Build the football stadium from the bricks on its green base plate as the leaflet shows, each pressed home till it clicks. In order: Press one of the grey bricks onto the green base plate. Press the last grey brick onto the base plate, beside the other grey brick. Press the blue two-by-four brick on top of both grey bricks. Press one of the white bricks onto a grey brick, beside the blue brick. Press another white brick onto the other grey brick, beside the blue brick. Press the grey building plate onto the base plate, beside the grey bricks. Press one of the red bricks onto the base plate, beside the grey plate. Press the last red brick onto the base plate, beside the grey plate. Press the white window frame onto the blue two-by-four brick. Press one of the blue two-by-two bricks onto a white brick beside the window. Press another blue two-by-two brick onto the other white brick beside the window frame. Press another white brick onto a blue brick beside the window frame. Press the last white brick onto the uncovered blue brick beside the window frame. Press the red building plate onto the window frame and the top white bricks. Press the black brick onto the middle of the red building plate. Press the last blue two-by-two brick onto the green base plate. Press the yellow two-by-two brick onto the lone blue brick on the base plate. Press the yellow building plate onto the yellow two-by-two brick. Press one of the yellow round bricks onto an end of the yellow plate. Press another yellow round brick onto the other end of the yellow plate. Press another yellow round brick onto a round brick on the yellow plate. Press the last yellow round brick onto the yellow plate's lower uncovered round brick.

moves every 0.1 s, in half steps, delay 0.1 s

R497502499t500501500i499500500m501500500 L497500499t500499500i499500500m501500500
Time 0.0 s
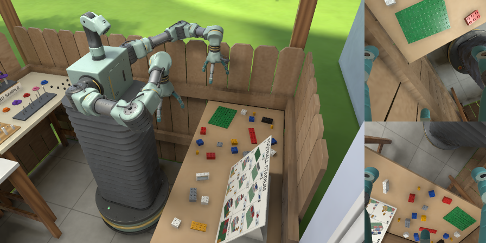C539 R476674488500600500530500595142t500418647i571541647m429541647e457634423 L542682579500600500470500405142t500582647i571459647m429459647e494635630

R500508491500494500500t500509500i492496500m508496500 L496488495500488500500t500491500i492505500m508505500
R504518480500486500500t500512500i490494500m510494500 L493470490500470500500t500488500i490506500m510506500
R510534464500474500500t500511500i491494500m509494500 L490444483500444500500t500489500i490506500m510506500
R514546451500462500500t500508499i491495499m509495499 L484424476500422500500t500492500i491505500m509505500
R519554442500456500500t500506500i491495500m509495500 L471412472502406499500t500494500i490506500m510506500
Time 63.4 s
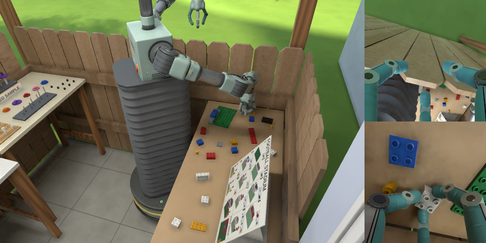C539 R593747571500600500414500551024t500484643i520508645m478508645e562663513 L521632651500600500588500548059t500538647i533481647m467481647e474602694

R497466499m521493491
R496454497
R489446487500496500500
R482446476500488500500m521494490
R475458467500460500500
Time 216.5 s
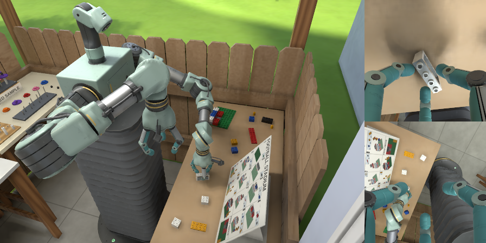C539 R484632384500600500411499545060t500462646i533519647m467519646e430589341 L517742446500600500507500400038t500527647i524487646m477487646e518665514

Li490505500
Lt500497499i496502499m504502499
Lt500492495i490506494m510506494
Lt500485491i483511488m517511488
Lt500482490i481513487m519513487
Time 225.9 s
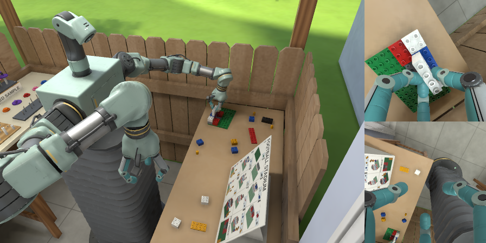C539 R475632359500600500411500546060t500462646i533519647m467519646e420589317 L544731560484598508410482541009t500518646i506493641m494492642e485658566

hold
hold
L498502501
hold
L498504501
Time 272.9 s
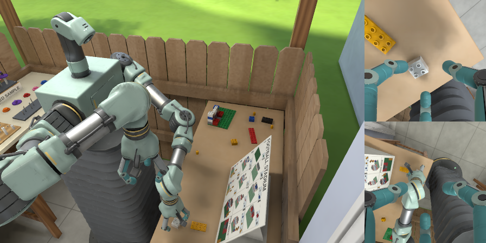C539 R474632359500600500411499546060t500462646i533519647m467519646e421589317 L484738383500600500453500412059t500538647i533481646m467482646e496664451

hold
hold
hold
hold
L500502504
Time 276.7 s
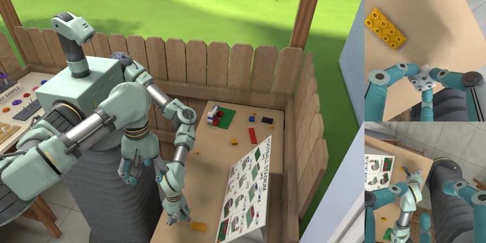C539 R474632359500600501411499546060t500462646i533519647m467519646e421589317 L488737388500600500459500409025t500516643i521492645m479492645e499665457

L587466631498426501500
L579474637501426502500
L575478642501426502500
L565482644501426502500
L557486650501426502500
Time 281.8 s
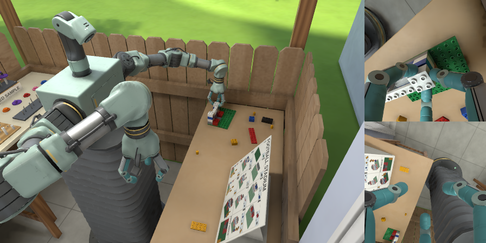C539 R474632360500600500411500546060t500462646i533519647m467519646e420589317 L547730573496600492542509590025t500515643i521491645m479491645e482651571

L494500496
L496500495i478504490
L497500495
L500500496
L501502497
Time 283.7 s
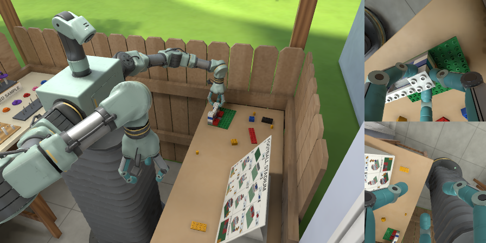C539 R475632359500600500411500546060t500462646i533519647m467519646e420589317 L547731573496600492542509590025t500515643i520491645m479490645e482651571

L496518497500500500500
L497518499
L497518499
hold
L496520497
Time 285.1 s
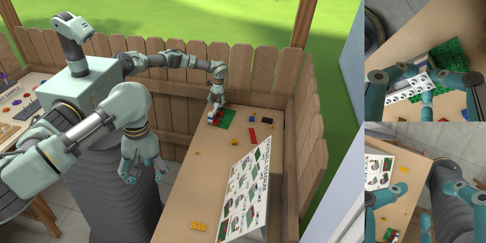C539 R474632359500600500411500546058t500463646i532518647m468518646e421589317 L547732573496600492542509591025t500516642i521492645m479492645e483652570

Rt500508499i491494498m509495498 L497510499t500503500i502498500m498498500
R498500501499500498500t500500501i503501501m498501501 Lt500504500i502497499m497497500
Rt500499501 Lt500511502i506494501m493494501
R494502496 Lt500516503i511490501m491492501
L496496500t500515503i508492501m493493501
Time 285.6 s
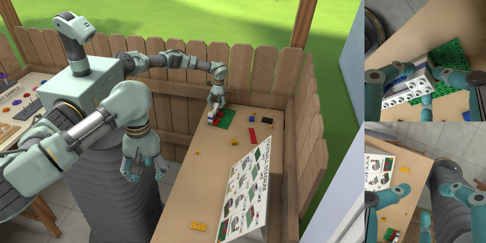C539 R475631360500600500411500546051t500466647i529516646m471517646e420589317 L547734573495600492542509590039t500524644i526488645m473487645e483652570

L497490499t500510502i505495501
L497482499t500505501m498498501
L497466499m499499501
L497454499
L497440488m500499500
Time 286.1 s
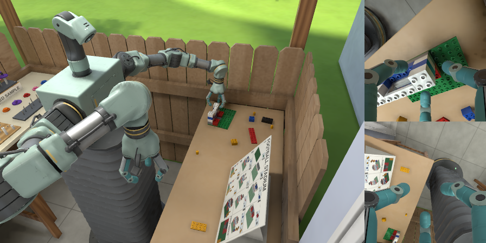C539 R475632359500600500411500546054t500465647i530517647m470517646e420589317 L547730573496600492542509590059t500537646i533481647m467482647e482651571

L494430474500502500500t500501500
L492422437499514498500
L491418402501526497500
L489420375500538496500
L488424364500542496500
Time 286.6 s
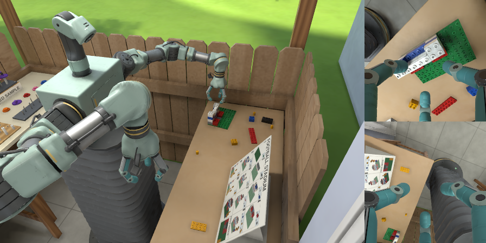C539 R475632359500600500411500546054t500465647i530517647m470517646e420589317 L546714562496600493550508586060t500538646i533481647m467481647e480643576

L487428362500542496500
L488430359501542497500
L488432359501542497500
L488432359499542498500
L486432360501542497500
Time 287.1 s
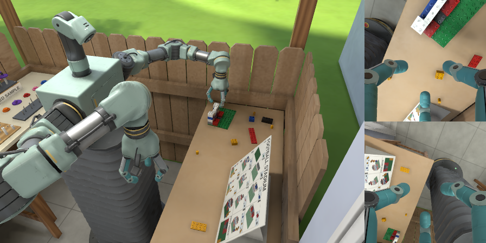C539 R475632359500600500411500546054t500465647i530517647m470517646e420589317 L544698532498600495575505566060t500538646i533481647m467481647e485640573

L486430360501540497500
L485428363501540497500
L481422367501542497500
L471412379502542499500
L460400393502542499500
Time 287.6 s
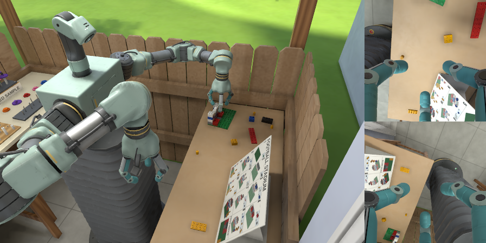C539 R475632359500600500411500546054t500465647i530517647m470517646e420589317 L542682502498600497592503540060t500538646i533481647m467481647e498638560

L446386419502542499500
L436376444501542497500
L426370471501542497500
L421370489502540499500e501404493
L418370500502542499500e492398497
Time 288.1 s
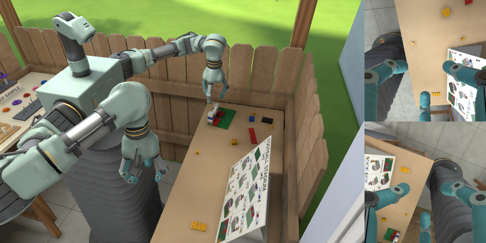C539 R475632359500600500411500546054t500465647i530517647m470517646e420589317 L530656487500600499600500510060t500538646i533481647m467481647e507624550

L419374503503540501500e486396498
L435398502501530502500e482410500
L453430500501516502500
L476464500
L489486501
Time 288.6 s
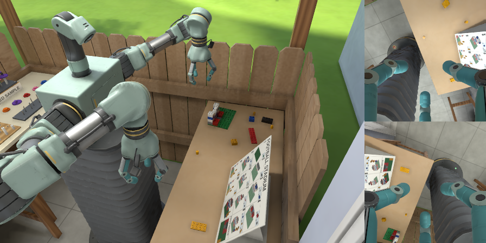C539 R474632359500600500411500546054t500465647i530517647m470517646e420589317 L516633487500600500599500487060t500538646i533481647m467481647e504604551

hold
hold
hold
hold
hold
L496502502
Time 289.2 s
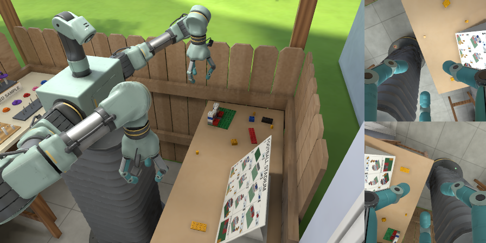C539 R475632359500600500411500546054t500465647i530517647m470517646e420589317 L515632487500600500599500487060t500538646i533481647m467481647e503602551

L496504502
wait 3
Ri500501500
Rt500493502i506504502m494504502
Rt500479504i519511504m482511504
Rt500463502i530517502m468519502
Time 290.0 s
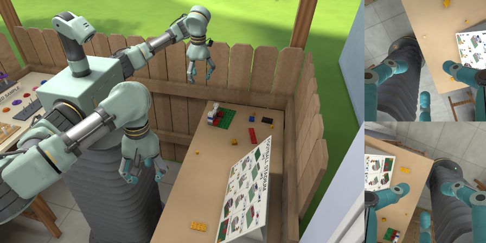C539 R475632359500600500411500546056t500464647i531518647m469518647e420589317 L515633488500600500599500487060t500538646i533481647m467481647e503603551

Rt500463499i530518499m467519499
Rt500475496i523513496
Rt500488497i514508497m488507497
Rt500495498i507504498
hold
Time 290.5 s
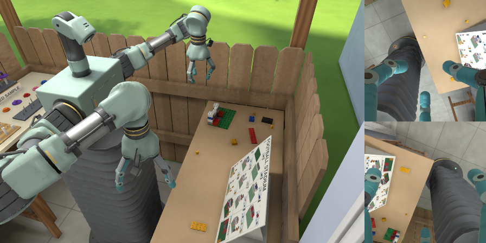C539 R475632359500600500411500546142t500420648i568539648m431540648e420589317 L515633488500600500599500487060t500538646i533481647m467481647e503603551

hold
B500501501
B502509509
B505522524
B508538540
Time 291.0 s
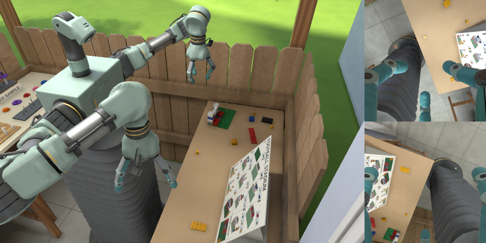C539 R475632360500600500411500546142t500418647i571541647m429541647e422589318 L515632488500600501599500488060t500538646i533481647m467481647e503603552

B509548552
B509553556
B509550553
L491498495 B508539541
B505523525
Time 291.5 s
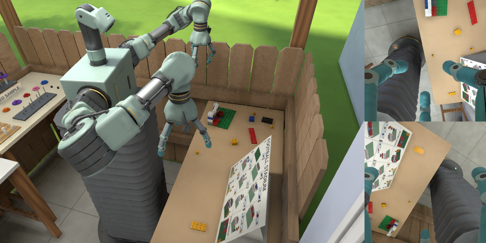C539 R501632396500600499405500530142t500418647i571541647m429541647e454589343 L519634529499600499600501504060t500538646i533481647m467481647e495603588

B503511513
B506514517
B512528532
B517542547
B520550555
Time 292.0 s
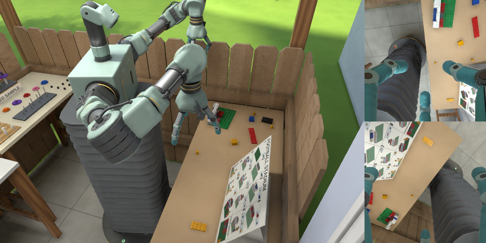C539 R508632406501600502403501523142t500418647i571541647m429541647e468589356 L515631541500600502599499512060t500538646i533481647m467481647e491602603

B520551555
B518544547
B512530532
L483488464504502498500 B506514516
B506510515
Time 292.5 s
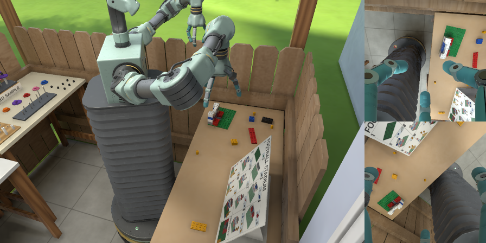C539 R531631454500600498400500506142t500418647i571541647m429541647e498589388 L516634588499600498596501529060t500538646i533481647m467481647e478603636

B514518528
B525532547
B531542558
B533545561
B529541554
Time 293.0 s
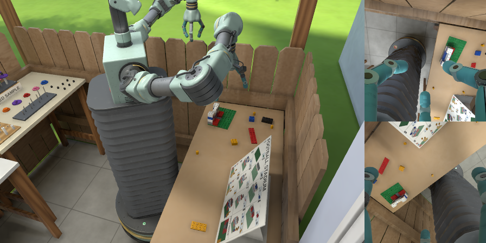C539 R543632471500600501400500495142t500418647i571541647m429541647e519589411 L512632602500600501592500539060t500538646i533481647m467481647e469603654

B521529539
B510514520
B508508515
B516514526
B529526545
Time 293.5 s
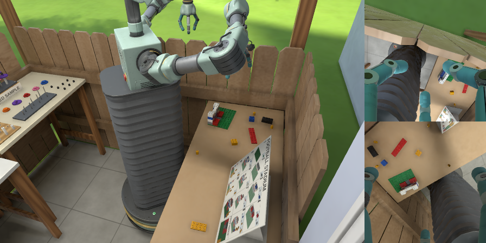C539 R552631502501600500402501482142t500418647i571541647m429541647e535590434 L506632629500600500587500550060t500538646i533481647m467481647e460602671

B538535557
B541539561
B537536555
B527526540
B513512520
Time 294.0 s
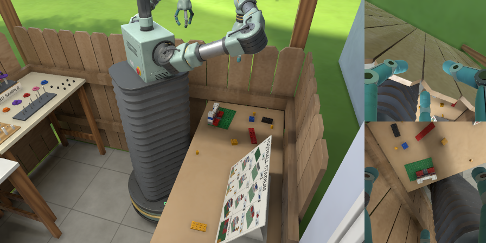C539 R569632548499600499406499465142t500418647i571541647m429541647e562589476 L500635664499600498576502565060t500538646i533481647m467481647e443603693

hold
hold
hold
hold
hold
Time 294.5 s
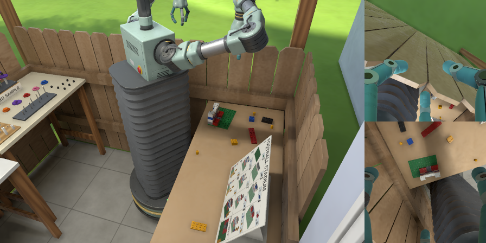C539 R567631548500600501407501462142t500418647i571541647m429541647e565589482 L495631662500600501574499567060t500538646i533481647m467481647e440602697

hold
hold
hold
hold
hold
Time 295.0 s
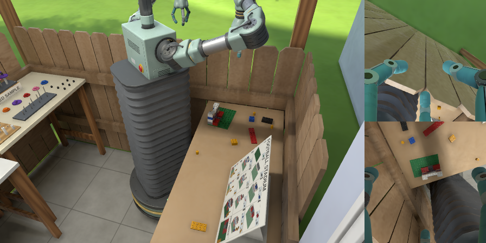C539 R568632553500600500408500462142t500418647i571541647m429541647e566589483 L496633667500600500574501567060t500538646i533481647m467481647e440603697

hold
R503518501500502500500t500504500i497498500m503498500 L500504504
R504534494500504500500t500512500i490494500m510494500
R507554483500506500500t500512500 L496502500
R510568475500508500500t500510500i491495499m508495499
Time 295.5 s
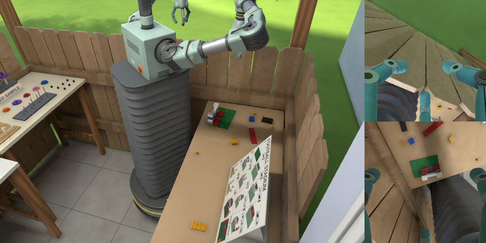C539 R569634551500600500407500463138t500423647i567539647m434538648e566591482 L496633666499600500574501567060t500538646i533481647m467481647e440603697

R513576472500510500500t500507500i491495499m508495499
R516580473500510500500t500505500i491495500m509495500
R517580474500510500500t500505500i490494500m510495500
R516582477500510500500t500506500i489494500m510494500
R516582477500510500500t500507500i490494500m510494500
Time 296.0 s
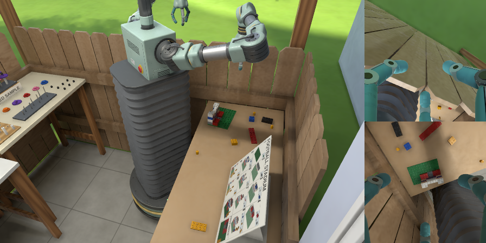C539 R572649546500600500405500469107t500436647i552530647m448530647e567600476 L496632665500600500574500567060t500538646i533481647m467481647e440603697

R513580476500510500500t500508500i490494500m510494500
R515580475499508498500t500508500i490494496m510494497
R514580473499508498500t500508499i490494492m510494492
R515580475502510499500t500508500i494496494m510495490
R515580475502510499500t500509498i496498494m504498494
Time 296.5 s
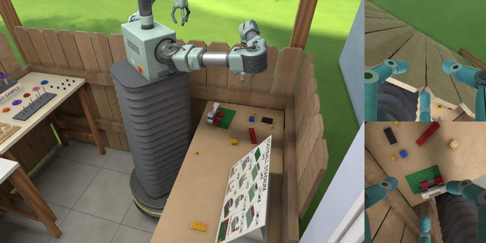C539 R576667541500600500403500476074t500448647i536520643m464521644e567610471 L496633665500600500574500567060t500538646i533481647m467481647e440603697

R516580477502510499500t500512493i497498496m502499496
R515580475500510500500t500512490
R515580475500510500500t500506499i496498498m504498498e497524493
R515580475500510500500t500504503i492495497m508495497
R516580477499508498500t500499500i500501500m500499500
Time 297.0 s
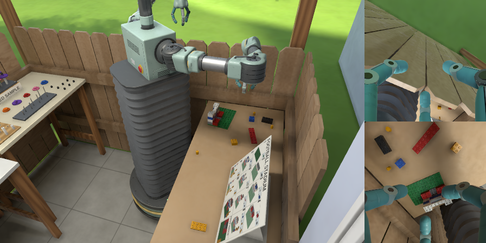C539 R580684536499600500401499484055t500464639i530517636m470518636e565618467 L496633665500600500574500567060t500538646i533481647m467481647e440603697

R515580475499510498500t500503496i500501500m500499500
R516580477499510498500t500505495i496498498m504498498
R515580475502510499500t500500497i503501501m497502501
R515580475502510499500t500499498
R515580475502510499500m495503502
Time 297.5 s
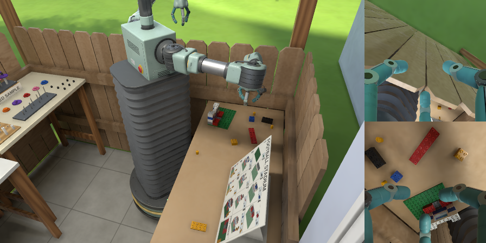C539 R584701531500600500400500491045t500467637i525515635m474515634e564624466 L496633665500600500574500567060t500538646i533481647m467481647e440603697

R515580475500510500500
R516580477500510500500t500500499i501501500
R514578478500508500500
R514578478499510498500
R513578476499510498500t500500501
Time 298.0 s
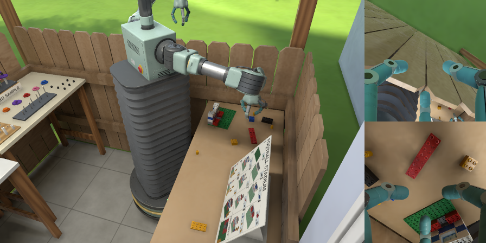C539 R587719526499600500400499498054t500466636i530518636m470517636e564631466 L496633665500600500574500567060t500538646i533481647m467481647e440603697

R515580475499510498500
R515580475502508499500e509524518
R516578477502508499500e506528517
R511562481e505524515
R507544488e503520512
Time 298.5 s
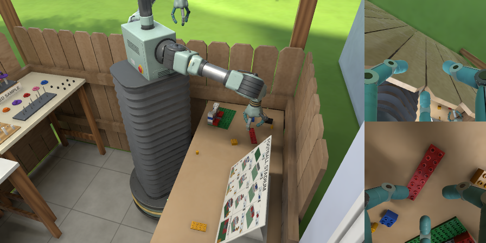C539 R591736520499600500400499505054t500466637i531518636m470517636e565637469 L496633665500600500574500567060t500538646i533481647m467481647e440603697

hold
hold
R497502499
hold
hold
hold
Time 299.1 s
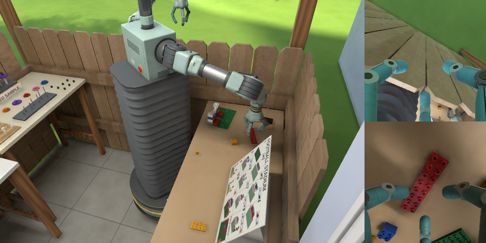C539 R592742519500600500400500506054t500466637i531518636m470517636e565640470 L496633665500600500574500567060t500538646i533481647m467481647e440603697

hold
R498500501
R499500503
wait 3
R496518497
R494536496499500498500
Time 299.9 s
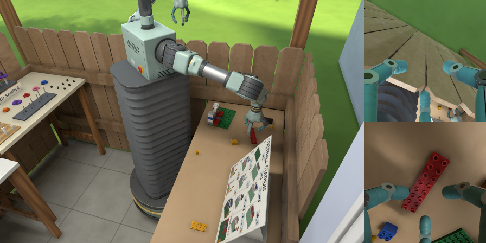C539 R592741519500600500400500506054t500466637i531518636m470517636e565640470 L496633665500600500574500567060t500538646i533481647m467481647e440603697

R494546496
R496540497
R499528498
R497520499
R497514499
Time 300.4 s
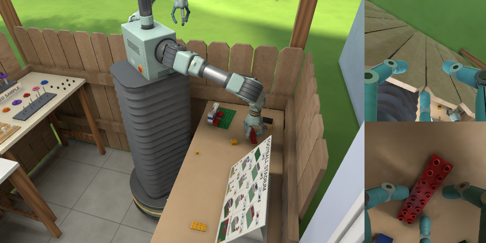C539 R592749519500600500400500506054t500466637i531518636m470517636e566644472 L496633665500600500574500567060t500538646i533481647m467481647e440603697

R497510499
R498506501
R498504501
hold
hold
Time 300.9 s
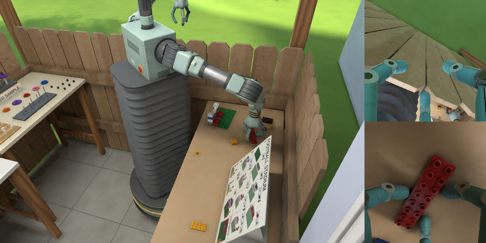C539 R592751519500600500400500506054t500466637i531518636m470517636e566645473 L496633665500600500574500567060t500538646i533481647m467481647e440603697

Rt500502497i496498496m504498496
Rt500504496i496497496
Ri496498497m504498497
Ri496498499m504498499
Rt500501500i495497500m504497500
Rt500502500m504497500
Ri496497500m504498500
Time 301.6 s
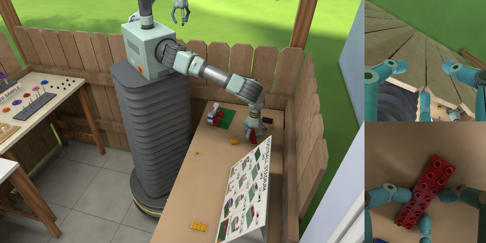C539 R592751519500600500400500506042t500470633i524514633m476514632e566645473 L496633665500600500574500567060t500538646i533481647m467481647e440603697

Rt500502500i495497500m504498500
Rt500498500m499500500
Ri495497499m499500500
Rt500498500i498498499
R497502499t500505499i498498498m504498499
